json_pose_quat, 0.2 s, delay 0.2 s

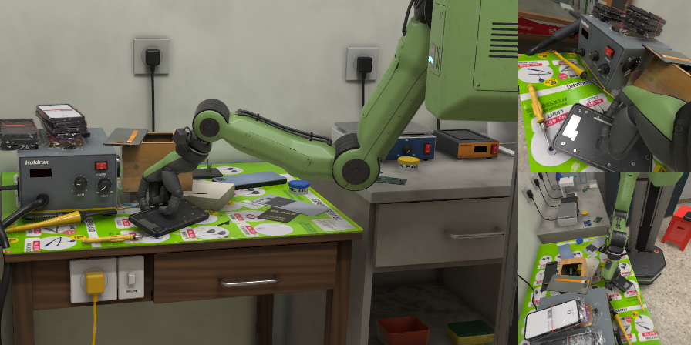R 587 -246 13, 5 24 -97, 77 -63 -12, 7, tips 18 34 102, 17 67 110, 6 45 63, -11 43 55. Camera 461 1363 527, -4 -97 -25, -100 3 3
{"arm": {"position": [0.587, -0.246, 0.013], "rotation": [0.099, -0.900, -0.418, -0.076], "gripper": 0.007, "thumb": [0.018, 0.034, 0.102], "index": [0.017, 0.067, 0.110], "middle": [0.006, 0.045, 0.063], "ring": [-0.011, 0.043, 0.055]}}

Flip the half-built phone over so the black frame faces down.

{"arm": {"position": [0.583, -0.243, 0.008], "rotation": [0.109, -0.891, -0.441, -0.031], "gripper": 0.020, "thumb": [0.016, 0.017, 0.109], "index": [0.018, 0.066, 0.102], "middle": [0.006, 0.043, 0.073], "ring": [-0.010, 0.041, 0.064]}}
